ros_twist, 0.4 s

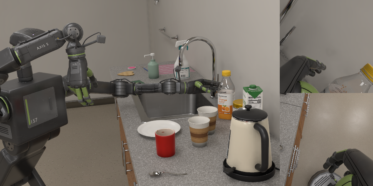R 472 -48 314, -9 55 -83, 31 -78 -55, 64, tips 15 7 124, 23 86 125, 6 86 125, -10 40 66, -22 39 59. L 577 681 145, 98 9 -17, 8 -100 -5, 96, tips 16 12 123, 21 -105 124, 4 -107 126, -13 -107 122, -28 -105 102. Camera 1398 -939 696, -60 75 -29, 79 61 -7

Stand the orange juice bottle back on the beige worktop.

right_twist: {linear: {x: 0.000, y: 0.000, z: 0.000}, angular: {x: 0.00, y: 0.00, z: 0.00}}
right_gripper: {position: 0.064}
right_thumb: {thumb_x: 0.000, thumb_y: 0.000, thumb_z: 0.000}
right_index: {index_x: 0.000, index_y: 0.000, index_z: 0.000}
right_middle: {middle_x: 0.000, middle_y: 0.000, middle_z: 0.000}
right_ring: {ring_x: 0.000, ring_y: 0.000, ring_z: 0.000}
right_little: {little_x: 0.000, little_y: 0.000, little_z: 0.000}
left_twist: {linear: {x: -0.090, y: -0.008, z: 0.034}, angular: {x: 0.00, y: 0.00, z: 0.00}}
left_gripper: {position: 0.096}
left_thumb: {thumb_x: 0.000, thumb_y: 0.000, thumb_z: 0.000}
left_index: {index_x: 0.000, index_y: 0.000, index_z: 0.000}
left_middle: {middle_x: 0.000, middle_y: 0.000, middle_z: 0.000}
left_ring: {ring_x: 0.000, ring_y: 0.000, ring_z: 0.000}
left_little: {little_x: 0.000, little_y: 0.000, little_z: 0.000}
